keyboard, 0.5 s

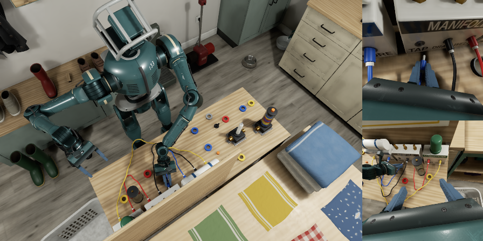R -390 995 332, 52 77 -39, -60 0 -80, 84. L -86 1248 321, 13 75 -64, -98 0 -19, 14. Base. Camera 1264, -1 87 50, 100 1 0

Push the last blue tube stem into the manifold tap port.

L> a2 r19 w3 q4 x13
